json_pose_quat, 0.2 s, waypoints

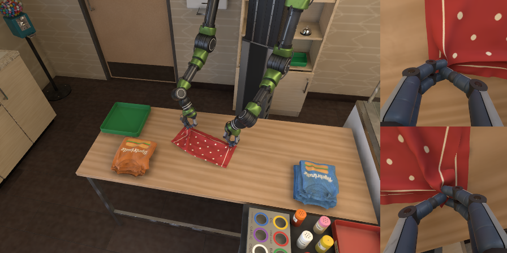R 523 -112 34, 8 1 -100, 13 -99 0, 0, tips 0 -3 141, 12 5 145, -12 6 145. L 487 164 33, 8 1 -100, 14 -99 0, 0, tips 0 0 139, 12 -2 144, -12 0 143. Base. Camera 1322 619 1190, -50 -46 -73, -63 78 -6
{"right": {"position": [0.523, -0.112, 0.034], "rotation": [0.002, -0.997, -0.065, -0.039], "gripper": 0.000, "thumb": [0.000, -0.003, 0.141], "index": [0.012, 0.005, 0.145], "middle": [-0.012, 0.006, 0.145]}, "left": {"position": [0.487, 0.164, 0.033], "rotation": [0.003, -0.997, -0.068, -0.039], "gripper": 0.000, "thumb": [0.000, 0.000, 0.139], "index": [0.012, -0.002, 0.144], "middle": [-0.012, 0.000, 0.143]}, "base": [0.000, 0.000, 0.000]}

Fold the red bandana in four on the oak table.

{"right": {"position": [0.523, -0.112, 0.028], "rotation": [-0.010, -0.998, -0.066, -0.019], "thumb": [0.000, 0.016, 0.129], "index": [0.012, -0.014, 0.134], "middle": [-0.012, -0.014, 0.134]}, "left": {"position": [0.487, 0.164, 0.027], "rotation": [0.008, -0.997, -0.068, -0.020], "thumb": [0.000, -0.017, 0.128], "index": [0.012, 0.016, 0.134], "middle": [-0.012, 0.014, 0.134]}}
